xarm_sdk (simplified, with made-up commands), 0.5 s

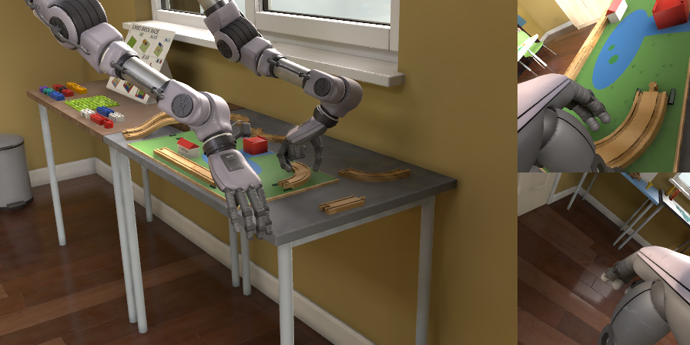R 619 74 824, 0 0 -100, 100 0 0, 96, tips 15 -12 123, 26 105 124, 5 106 125, -16 106 122, -40 102 103. L 325 425 780, -2 1 -100, 70 71 -1, 53, tips 15 -13 124, 24 -81 126, 5 -81 125, -11 -40 63, -27 -39 56. Base. Camera 1627 -538 1332, -80 51 -33, 55 84 -4
right.set_servo_cartesian([618.5, 74.0, 823.9, -180.0, 0.0, 90.0])
right.set_gripper_position(850)
right.move_thumb(15.0, -12.0, 123.1)
right.move_index(25.9, 105.4, 124.4)
right.move_middle(5.0, 106.3, 125.3)
right.move_ring(-16.1, 106.2, 121.7)
right.move_little(-39.7, 102.0, 103.2)
left.set_servo_cartesian([325.3, 425.4, 780.4, -179.6, -1.4, 135.6])
left.set_gripper_position(471)
left.move_thumb(15.1, -12.8, 124.5)
left.move_index(23.6, -81.0, 125.6)
left.move_middle(5.0, -81.0, 125.3)
left.move_ring(-11.4, -39.9, 62.7)
left.move_little(-27.3, -38.6, 56.2)
base.move(0.0, 0.0, 0.0)

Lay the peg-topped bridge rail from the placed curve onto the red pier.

right.set_servo_cartesian([618.5, 74.0, 823.8, -180.0, 0.0, 90.0])
left.set_servo_cartesian([324.4, 425.1, 826.5, -180.0, -0.8, 135.5])
left.set_gripper_position(505)
left.move_thumb(14.8, -11.1, 124.4)
left.move_index(23.3, -82.9, 125.6)
left.move_middle(5.0, -82.7, 125.3)
left.move_ring(-11.4, -40.0, 65.6)
left.move_little(-27.4, -37.9, 58.8)
base.move(-0.1, 0.1, 0.0)
